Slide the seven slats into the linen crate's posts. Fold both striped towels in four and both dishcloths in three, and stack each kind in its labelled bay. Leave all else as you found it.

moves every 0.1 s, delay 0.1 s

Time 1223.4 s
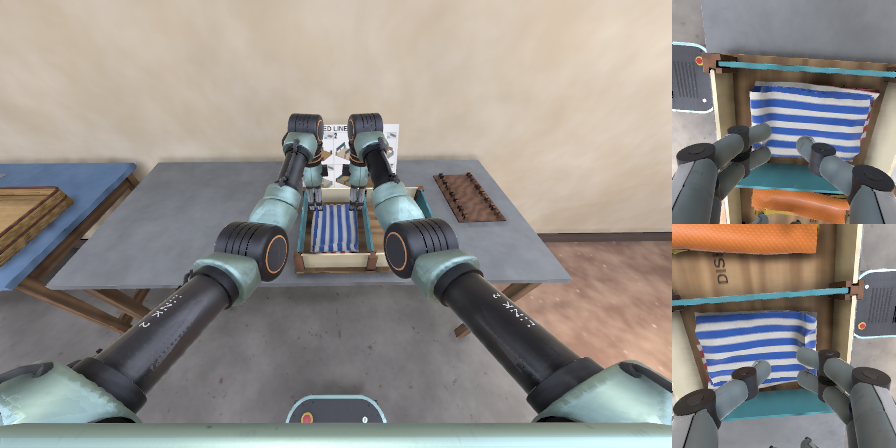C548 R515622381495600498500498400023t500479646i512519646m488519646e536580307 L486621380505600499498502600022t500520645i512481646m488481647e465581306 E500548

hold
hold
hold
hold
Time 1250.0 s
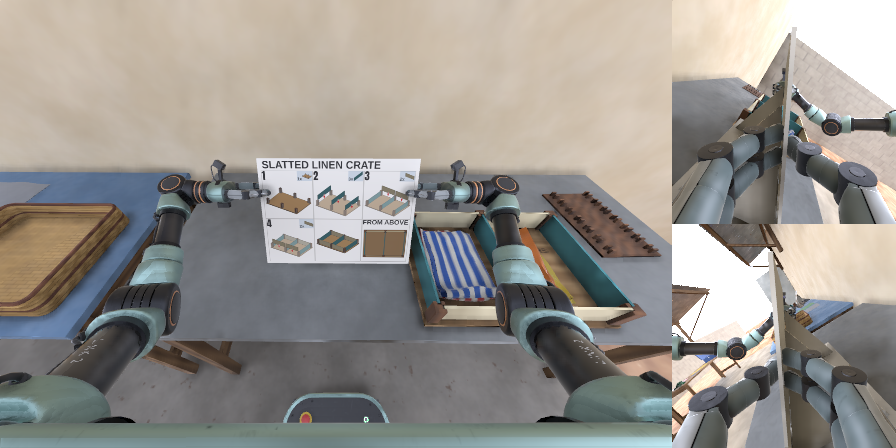C548 R550599366400500500500550587000t500491644i512504646m488505646e590604288 L453599366600500500500450413000t500507644i512494646m488494646e412604288 E500548

R500512499e501519501 L500512498e499519501
hold
hold
hold
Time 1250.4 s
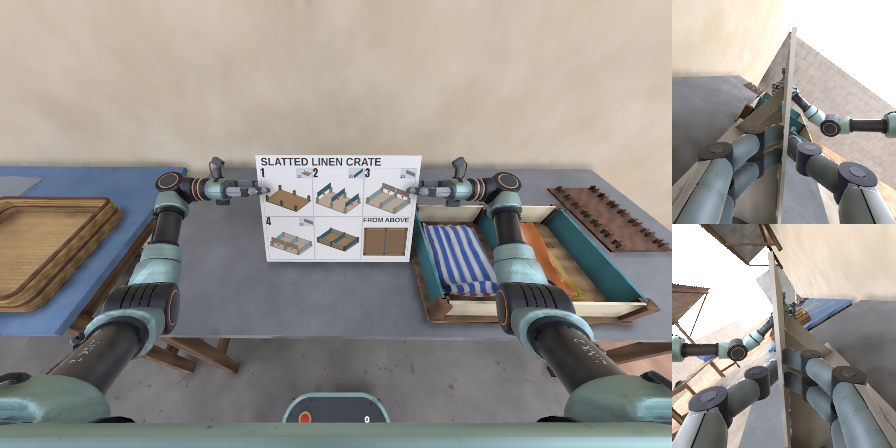C548 R550596366400500500500550587000t500491644i512504646m488505646e591605288 L453596366600500500500450413000t500507644i512494646m488494646e412605288 E500548

L500500499
hold
R500500498 L500500499
R500502498 L500502498
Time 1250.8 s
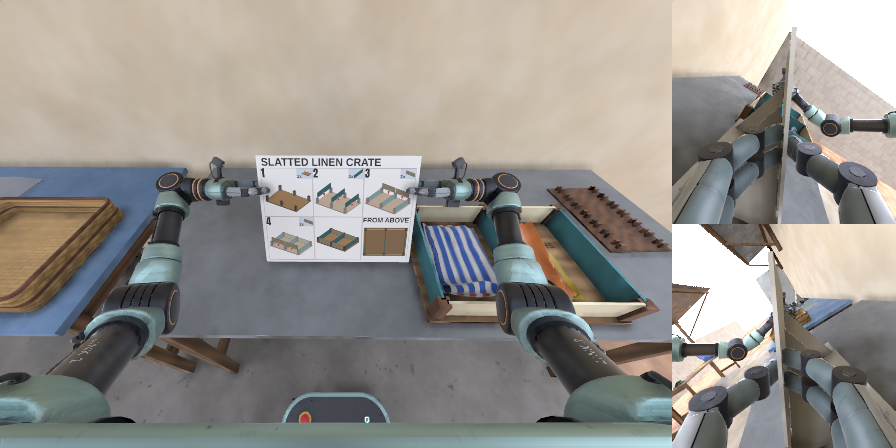C548 R550597366400500500500550587000t500491644i512504646m488505646e590604288 L453597366600500500500450413000t500507644i512494646m488494646e412605288 E500548

R500504498 L499504498
R499507498 L499507498
R499509497 L499509497
R499510497 L499510497
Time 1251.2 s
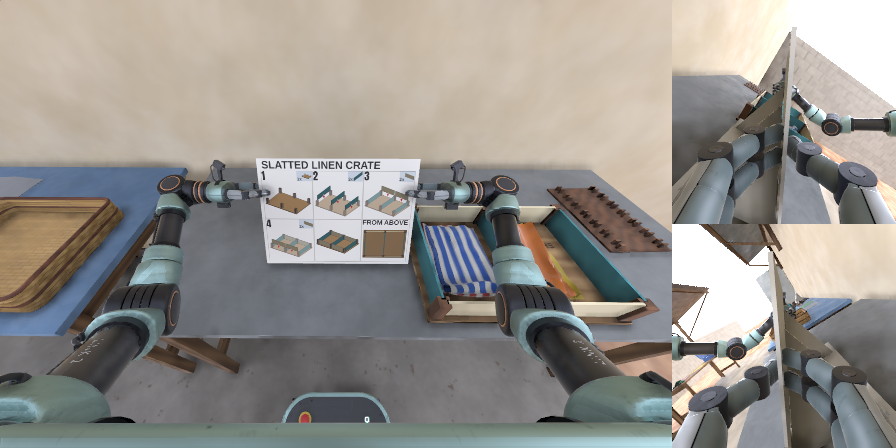C548 R550599365400500500500550587000t500491645i512504646m488505646e590605288 L453599366600500500500450413000t500507644i512494646m488494646e412605288 E500548

R499510498 L499510498
R500510499 L500510498
R500510499 L500510499
R500507498 L500507499
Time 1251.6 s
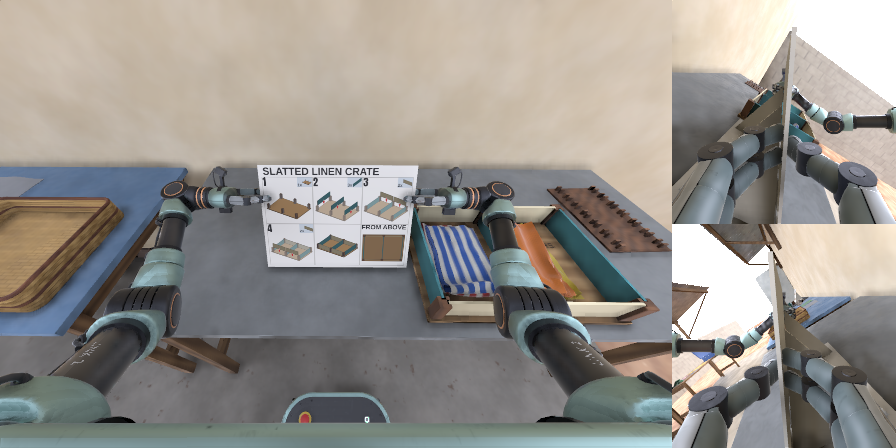C548 R550604365400500500500550587000t500491644i512504646m488505646e590606287 L453604365600500500500450413000t500507644i512494646m488494646e412606288 E500548

R500505498 L500504499
L500502498
hold
hold
Rt500526484i500479489m500479488 Lt500476486i500521489m500521489
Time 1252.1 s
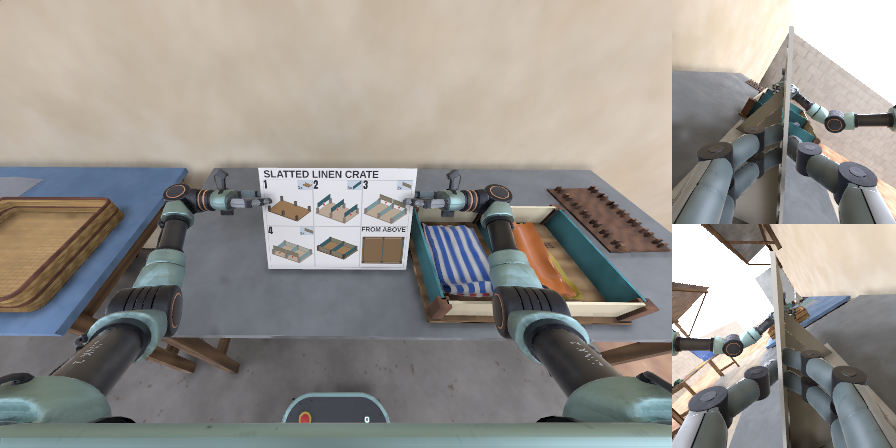C548 R550605365400500500500550587000t500490645i512505646m488505646e589606288 L453605365600500500500450413000t500508645i512494646m488494646e413606288 E500548

Rt500513493i500489495m500489495 Lt500488494i500510495m500510495
Rt500499500i500500501m500500501 Lt500501500i500500501m500500501
Rt500499500i500502500m500502500 Lt500501500i500498500m500498500
Rt500498500i500503500m500503500 Lt500502500i500497500m500497500
Rt500497499i500504499m500504499 Lt500503499i500496499m500496499
Rt500491500i500511500m500511500 Lt500509500i500490500m500491500
Rt500483500i500519500m500519500 Lt500518500i500483500m500483500
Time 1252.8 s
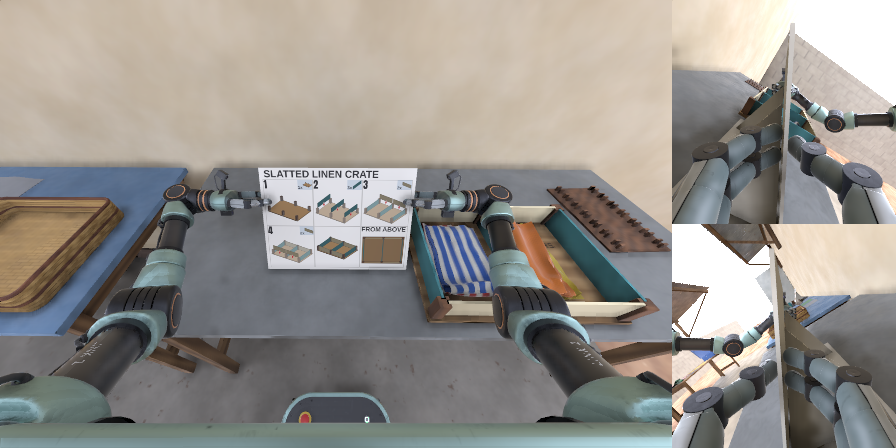C548 R550606365400500500500550587005t500486645i512508646m488508646e589606288 L453606365600500500500450413005t500512644i512490646m488490646e413606288 E500548

Rt500486501i500517501m500517501 Lt500515501i500485501m500484501
Rt500492500
Rt500498500i500505500m500505500 Li500495500
hold
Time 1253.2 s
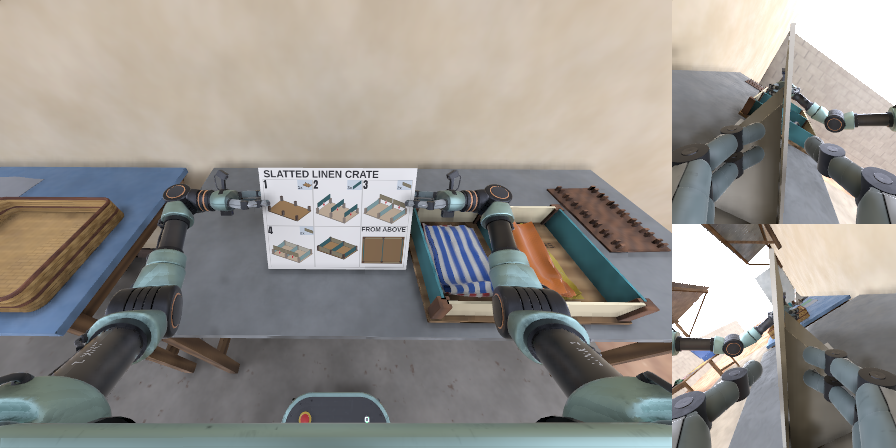C548 R550606365400500500500550587037t500472645i512526647m488526647e589606288 L453606365600500500500450413037t500528645i512474647m488474646e413606288 E500548

hold
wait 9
R504500499t500495500i500505500m500505500 L495499499t500505500i500495500m500495500
R509500499t500487500i500514500m500514500 L490499499t500514500i500487500m500486500
R516499499t500485500i500515500m500515500 L484499499t500515500i500485500m500485500
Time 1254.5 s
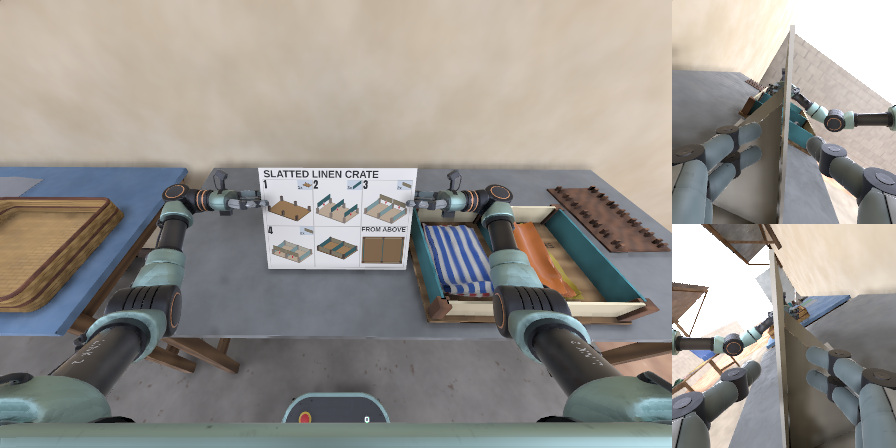C548 R551606365400500500500550587043t500469645i512529647m488529647e589606288 L451606365600500500500450413043t500531645i512470646m488471647e412606288 E500548

R521499499 L480500499
R523499499t500495500 L478499499
R522499499 L478499499i500498500
R518499499 L482499499
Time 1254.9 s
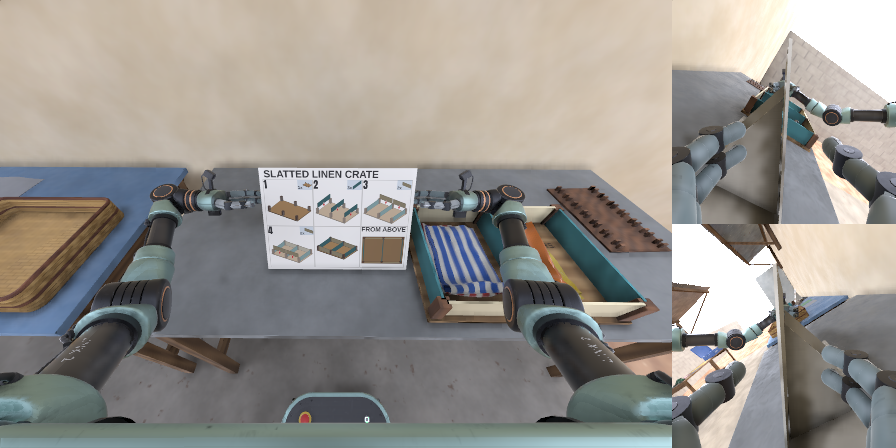C548 R559606365400500500500550587069t500456645i512542647m488542647e593602289 L443606365600500500500450413069t500544645i512458646m488458647e409603289 E500548

R512499499 L488499499
R506499498 L494499499
L498499499
R500500499
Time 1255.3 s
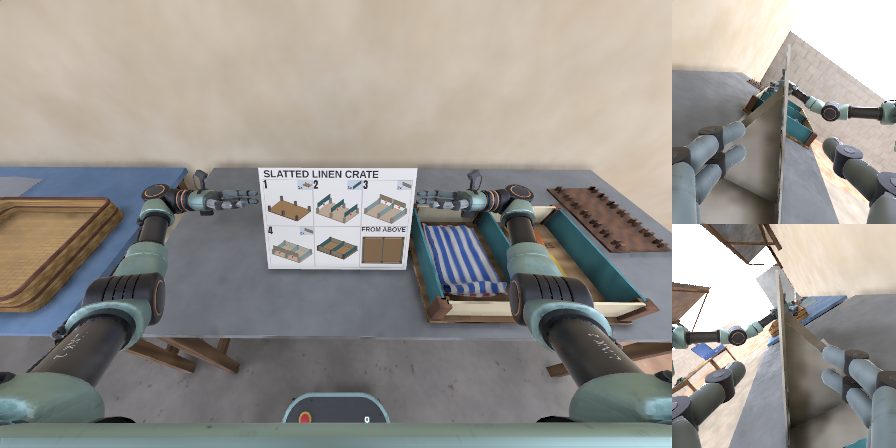C548 R564606365400500500500550587069t500456645i512543647m488542647e595599290 L438606365600500500500450413070t500544645i512457646m488457647e407600290 E500548

hold
hold
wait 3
R500496499e500496500 L500496499e500496501
R500489499e500490500 L500490499e500490501
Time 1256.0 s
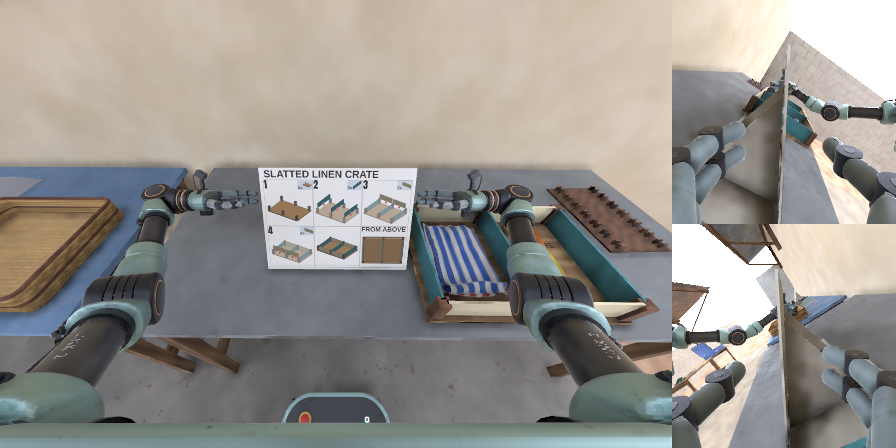C548 R564606365400500500500550587069t500456645i512543647m488542647e595599290 L438606365600500500500450413070t500544645i512457646m488457647e407600291 E500548

R500482498e500483500 L500482499e500483500
R500477498e500480500 L500476499e500479500
R500474499e501479500 L500473499e499479500
R500476499e500480500 L500476499e500480500
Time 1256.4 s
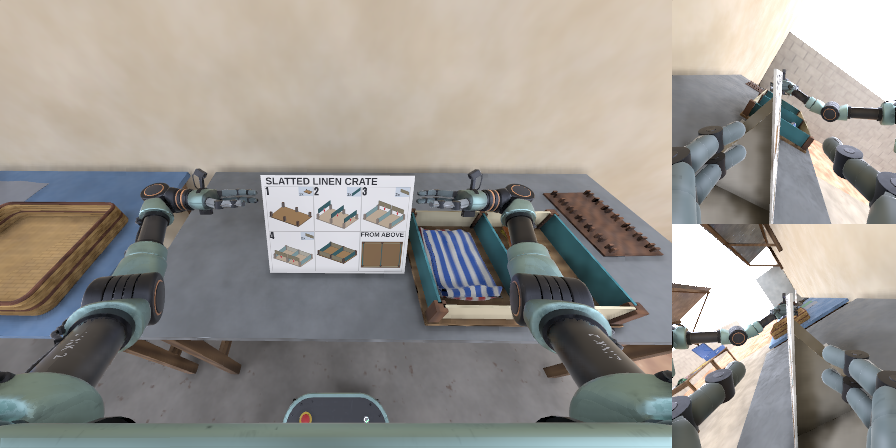C548 R564605365400500500500550587069t500456645i512543647m488543647e595600290 L438605365600500500500450413070t500544645i512457646m488457647e407601291 E500548

R500478499e500480500 L500479499e500480500
R500479499e500479500 L500479499e500480500
R500480499e500479500 L500480498e500480500
R500480499e500479500 L500480498e500480500
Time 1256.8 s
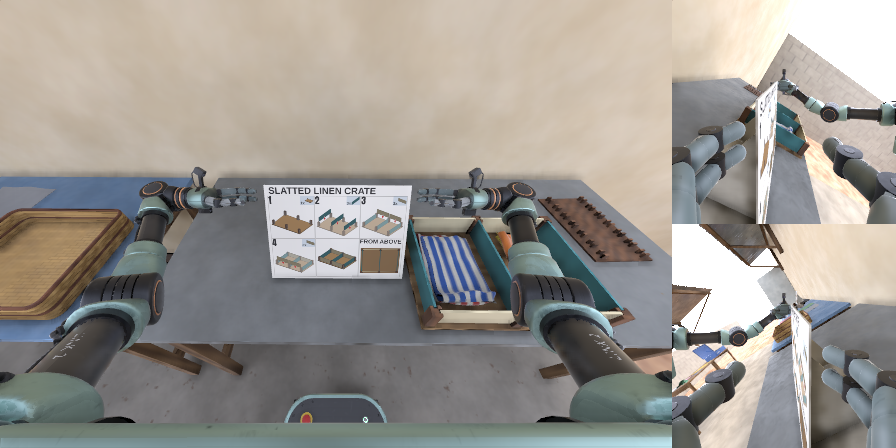C548 R564604365400500500500550587069t500456645i512543647m488543647e595600290 L438604365600500500500450413070t500544645i512457646m488457647e406600290 E500548

R500479499e500479500 L500479499e501479500
R500480499e500480500 L500480499e501479501
R500479499e500479500 L500479499e501479501
R500480499e500479500 L501480499e501479500
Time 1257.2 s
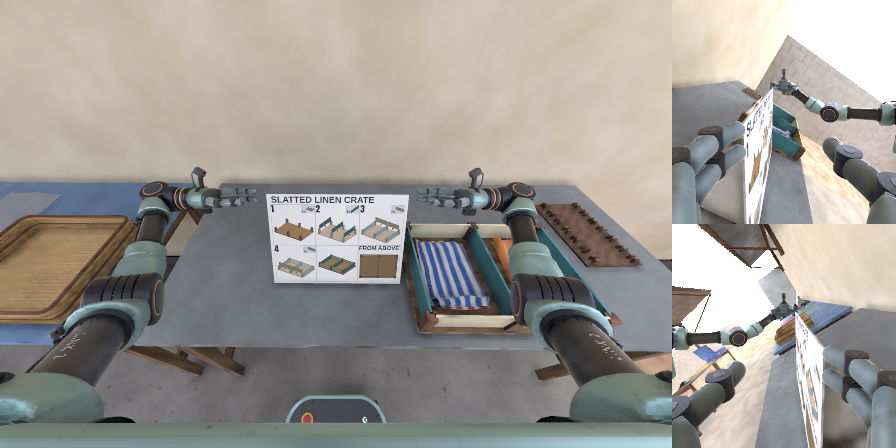C548 R564604365400500500500550587069t500456645i512543647m488543647e595599290 L438604365600500500500450413070t500544645i512457646m488457647e406599290 E500548

R499480498e499480500 L501480499e501479500
R499481498e499479500 L500481499e501479501
R500485499e499478501 L500485499e501478501
R500491499e499484502 L500490499e501485501
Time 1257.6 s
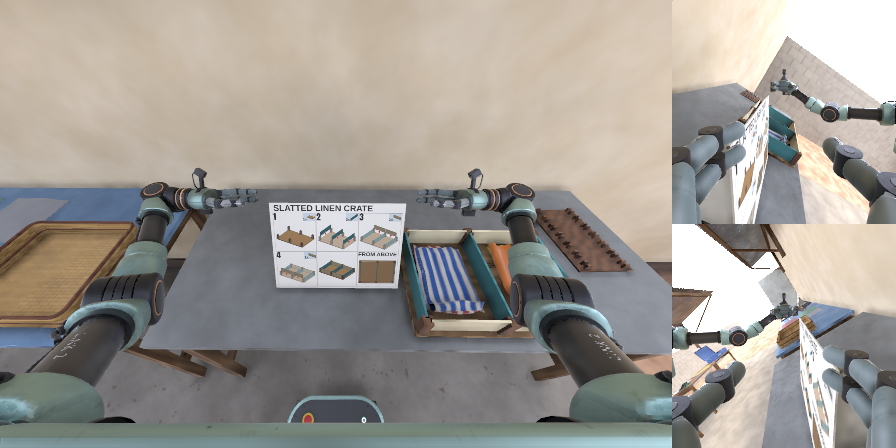C548 R564605365400500500500550587069t500456645i512543647m488543647e595601290 L438605365600500500500450413070t500544645i512457646m488457647e407601290 E500548

R500496499
hold
L500499499
hold
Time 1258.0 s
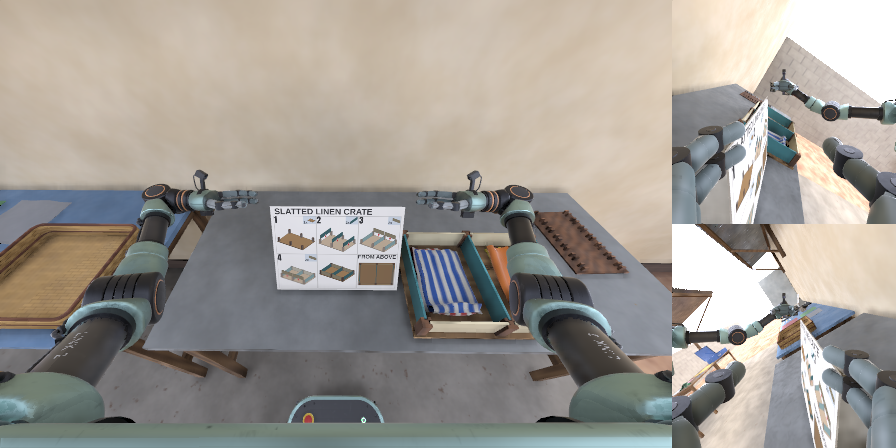C548 R564606365400500500500550587069t500456645i512543647m488543647e595599290 L439606365600500500500450413070t500544645i512457646m488457647e407599291 E500548

hold
B498500500
B490500500
B479500500
B467500500
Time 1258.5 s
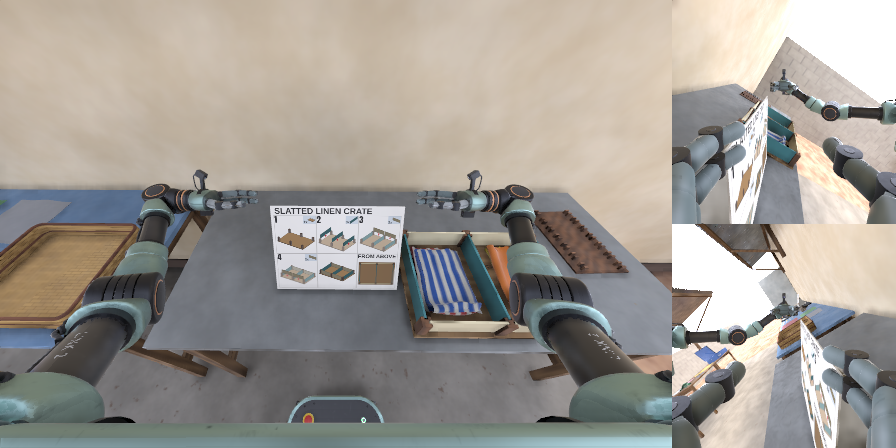C548 R564606365400500500500550587069t500456645i512543647m488543647e595599289 L439606365600500500500450413070t500544645i512457646m488457647e407599289 E500548

B457500500
B449500501
B442500501
B437500501
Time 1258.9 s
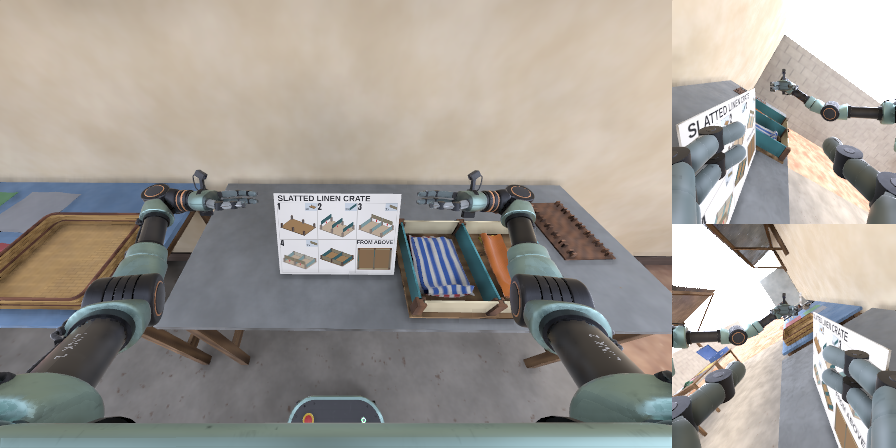C548 R564606364400500500500550587069t500456645i512543647m488543647e595600290 L438606365600500500500450413070t500544645i512457646m488457647e407600290 E500548

B433500500
B432500500
B431500500
B434500501
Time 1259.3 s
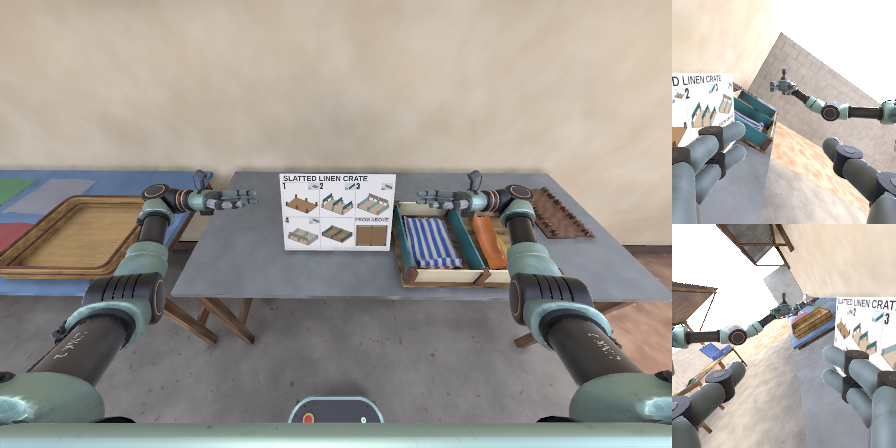C548 R564606365400500500500550587069t500456645i512543647m488543647e595599290 L439606365600500500500450413070t500544645i512457646m488457647e407599290 E500548

B439500501
B445500500
B453500500
B461500500
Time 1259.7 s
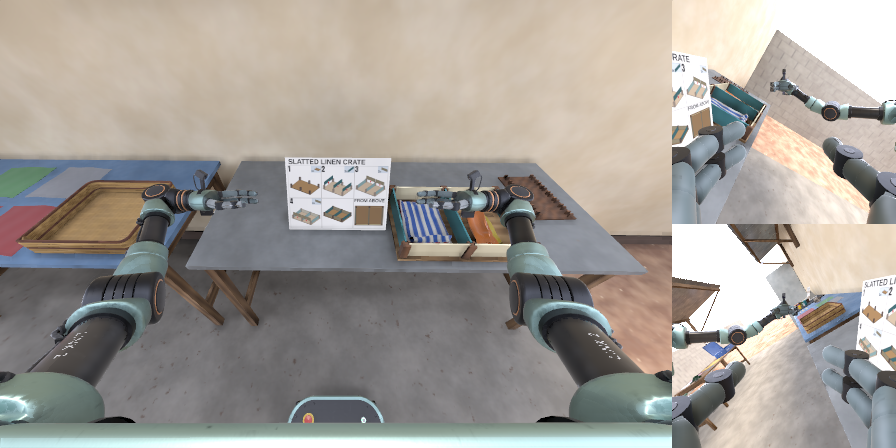C548 R564606365400500500500550587069t500456645i512543647m488543647e595599291 L439606366600500500500450413070t500544645i512457646m488457647e407599292 E500548

B471500501
B481500500
hold
hold
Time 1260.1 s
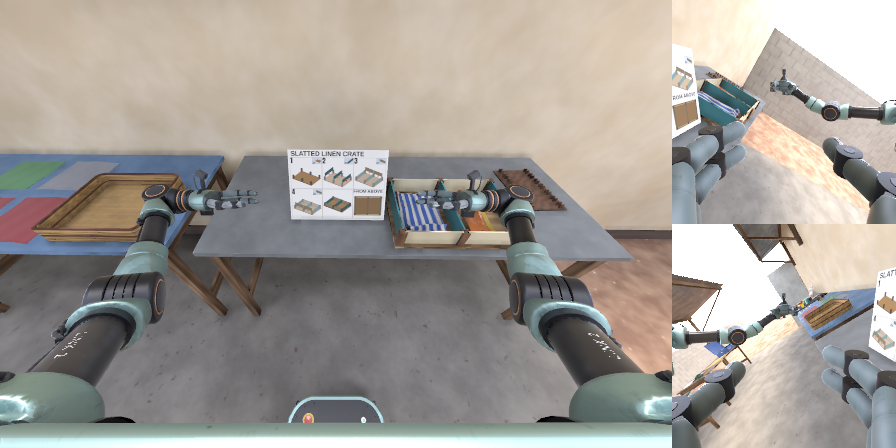C548 R564605365400500500500550587069t500456645i512543647m488543647e595599292 L439606366600500500500450413070t500544645i512457646m488457647e407599292 E500548

hold
hold
hold
hold
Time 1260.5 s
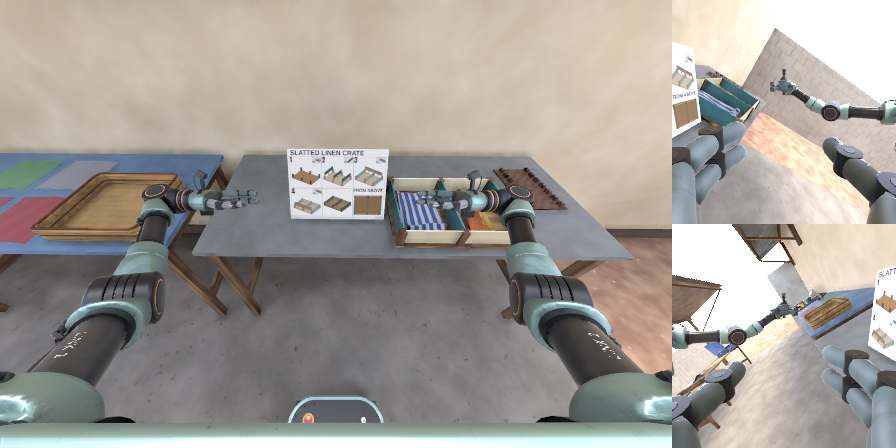C548 R564606365400500500500550587069t500456645i512543647m488543647e595599290 L439606365600500500500450413070t500544645i512457646m488457647e407599290 E500548

hold
hold
hold
hold
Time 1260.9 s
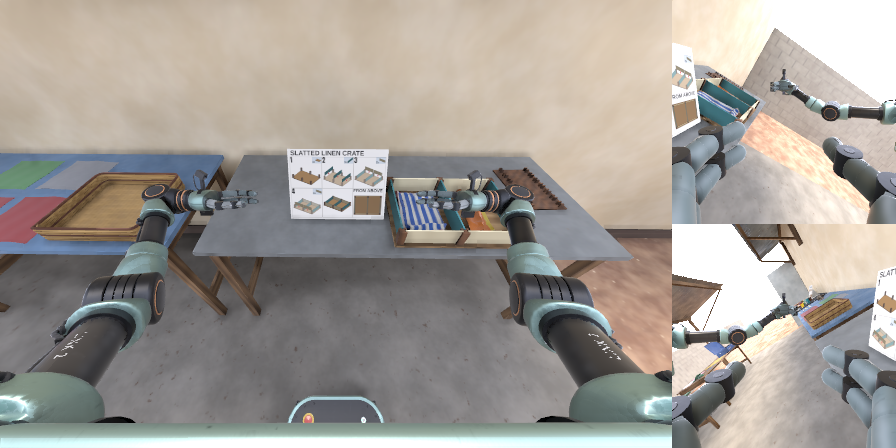C548 R564606365400500500500550587069t500456645i512543647m488543647e595599290 L438606365600500500500450413070t500544645i512457646m488457647e407599291 E500548

hold
hold
hold
hold
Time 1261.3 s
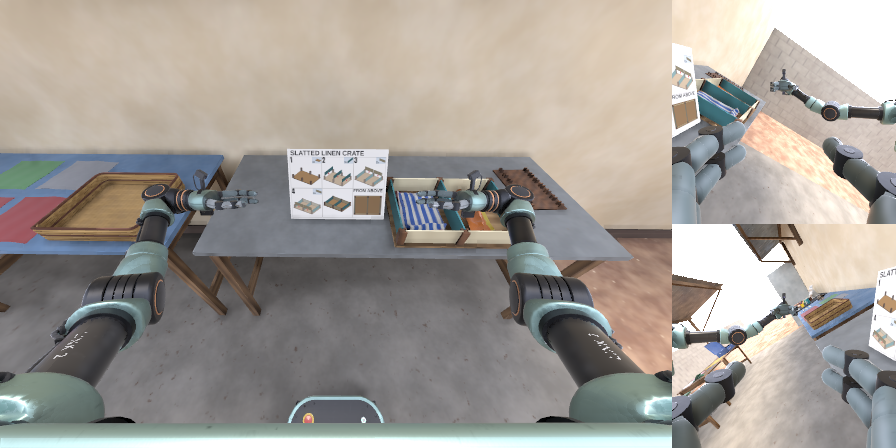C548 R564606365400500500500550587069t500456645i512543647m488543647e595599290 L439606365600500500500450413070t500544645i512457646m488457647e407599291 E500548

hold
hold
hold
hold
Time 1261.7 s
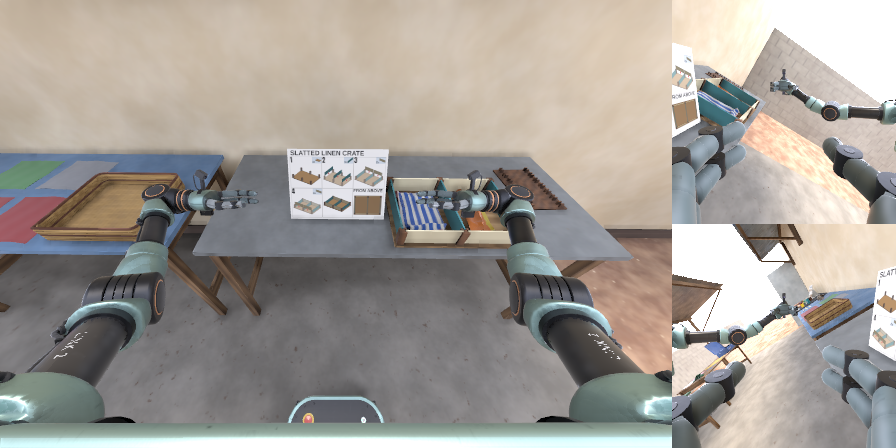C548 R564606365400500500500550587069t500456645i512543647m488543647e595599290 L439606365600500500500450413070t500544645i512457646m488457647e407599291 E500548

hold
hold
hold
hold
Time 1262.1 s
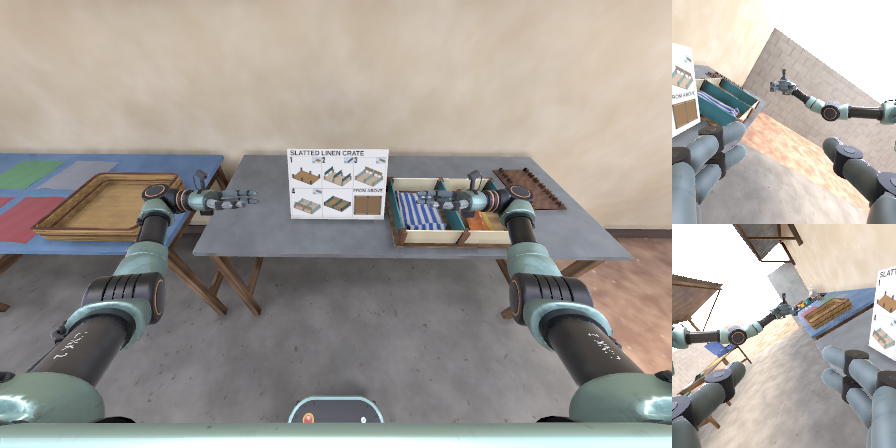C548 R564606365400500500500550587069t500456645i512543647m488543647e595599290 L439606365600500500500450413070t500544645i512457646m488457647e407599291 E500548

done
